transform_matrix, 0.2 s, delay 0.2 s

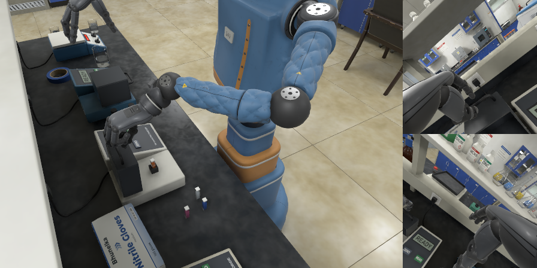R 595 -49 434, 0 0 -100, 100 0 0, 96, tips 17 -13 122, 29 106 124, 6 107 125, -18 107 121. L 639 193 220, 34 0 -94, -94 0 -34, 8, tips 17 -29 123, 25 -63 125, 6 -43 74, -13 -40 67. Camera 714 810 800, -35 -64 -69, -88 48 0
right matrix: -0.001 1.000 -0.002 0.595 1.000 0.001 -0.001 -0.049 -0.001 -0.002 -1.000 0.434; gripper: 0.096; thumb: 0.017 -0.013 0.122; index: 0.029 0.106 0.124; middle: 0.006 0.107 0.125; ring: -0.018 0.107 0.121
left matrix: 0.003 -0.941 0.339 0.639 -1.000 -0.002 0.003 0.193 -0.002 -0.339 -0.941 0.220; gripper: 0.008; thumb: 0.017 -0.029 0.123; index: 0.025 -0.063 0.125; middle: 0.006 -0.043 0.074; ring: -0.013 -0.040 0.067

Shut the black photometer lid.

right matrix: 0.000 1.000 -0.001 0.596 1.000 0.000 0.000 -0.048 0.000 -0.001 -1.000 0.434
left matrix: 0.003 -0.941 0.339 0.642 -1.000 -0.002 0.003 0.192 -0.002 -0.339 -0.941 0.208; gripper: 0.000; thumb: 0.017 -0.035 0.123; index: 0.025 -0.055 0.125; ring: -0.013 -0.040 0.066
